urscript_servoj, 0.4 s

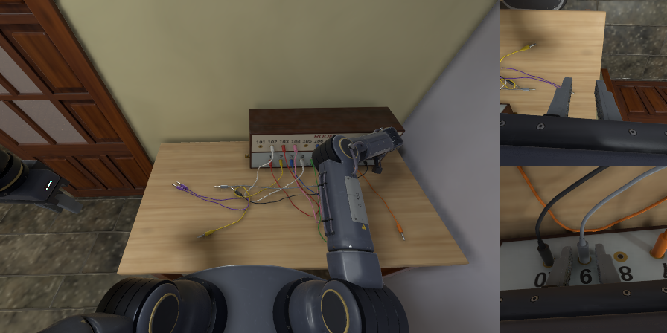R joints 1 81 -85 60 -91 -64 112, 628 -476 68, 35 1 -94, -3 100 0, 29. L joints -6 -26 -19 109 -26 86 -16, 241 389 384, 10 -1 -99, 4 100 -1, 29. Torso joints 586. Base. Head 0 52. Camera 47 0 773, 61 0 -79, 0 -100 0
servoj([0.0102, 1.4056, -1.4848, 1.0479, -1.5843, -1.1217, 1.9588]) # right
rq_move(188) # right
servoj([-0.1023, -0.4550, -0.3276, 1.8977, -0.4508, 1.4991, -0.2771]) # left
rq_move(188) # left
set_torso([0.586])
set_base([0.000, 0.000, 0.0000])
set_head([0.0010, 0.9092])

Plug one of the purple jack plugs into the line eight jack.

servoj([-0.0497, 1.3555, -1.5298, 1.1636, -1.5863, -1.1718, 1.8992]) # right
servoj([-0.0832, -0.3757, -0.3332, 1.9450, -0.4390, 1.3602, -0.1498]) # left
rq_move(219) # left
set_base([0.000, 0.000, 0.0004])
